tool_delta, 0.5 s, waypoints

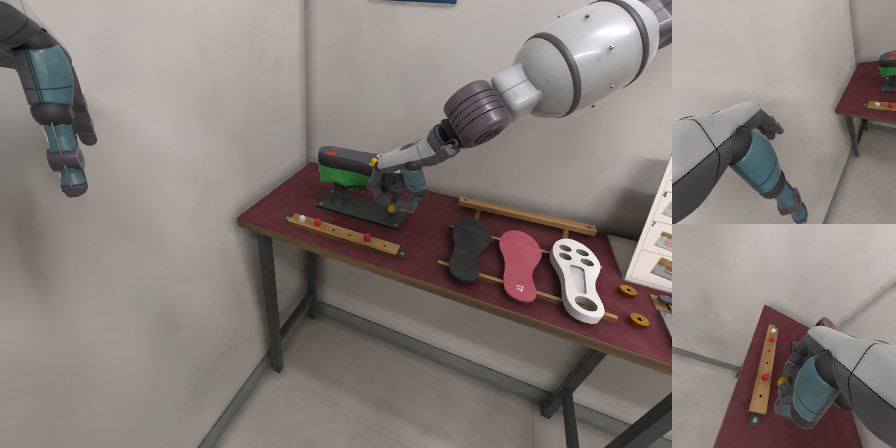R 141 378 608, 2 100 1, -77 1 63, 2, tips 24 42 133, 27 72 135, 9 56 78. L -291 161 351, 0 100 0, 51 0 -86, 119, tips 21 13 152, 30 -130 154, 6 -130 154. Base. Camera 497, 2 58 82, 100 -4 0

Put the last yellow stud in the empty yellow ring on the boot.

R482511451500501431498t501505498i501495497m500500500 L499499500500500500500 B500500500
